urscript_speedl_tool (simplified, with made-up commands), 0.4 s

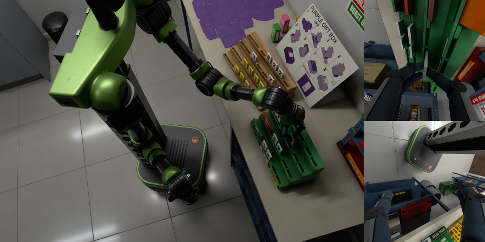R -162 1285 312, -8 87 49, -37 -48 79, 126, tips 0 -75 146, 12 74 147, -12 74 147. L 285 1153 468, 7 93 -35, 97 1 24, 1, tips 0 10 145, 12 -7 147, -12 -8 146. Base. Camera 2210, -13 89 44, 99 15 0

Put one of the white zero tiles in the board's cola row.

right: speedl(in_tool([0.000, 0.000, 0.000, 0.00, 0.00, 0.00]), a=5)
right: rq_move(0)
right: set_thumb([0.000, 0.000, 0.000])
right: set_index([0.000, 0.000, 0.000])
right: set_middle([0.000, 0.000, 0.000])
left: speedl(in_tool([0.015, -0.001, 0.023, -0.01, 0.07, -0.03]), a=5)
left: rq_move(255)
left: set_thumb([0.000, 0.000, 0.000])
left: set_index([0.000, 0.000, 0.000])
left: set_middle([0.000, 0.000, 0.000])
set_base([0.000, 0.000, 0.000])
